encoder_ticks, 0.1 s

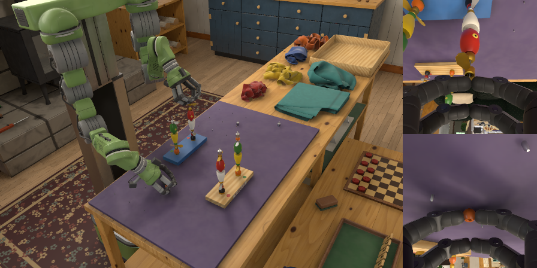R joints 21 -19 43 84 78 -119 -117, 496 -193 824, 36 52 -78, -82 57 0, 10, tips 18 -13 130, 18 13 130, -18 7 130, -18 -7 130. L joints -34 -48 80 106 27 -128 -24, 424 62 1022, 62 -4 -78, 7 100 0, 0, tips 18 8 130, 18 -6 129, -18 -7 130, -18 7 130. Torso joints 661. Base. Camera 1180 -847 1679, -52 64 -57, 81 59 -7
2287,1836,2539,3009,2936,696,713,10,18,-13,130,18,13,130,-18,7,130,-18,-7,130,1662,1497,2957,3258,2355,590,1773,0,18,8,130,18,-6,129,-18,-7,130,-18,7,130,661,0,0,2048

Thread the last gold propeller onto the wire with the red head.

2286,1836,2537,3008,2934,699,712,6,18,-12,130,18,11,129,-18,7,130,-18,-6,130,1662,1498,2951,3261,2351,596,1770,3,18,10,130,18,-10,131,-18,-10,130,-18,10,130,661,0,0,2048
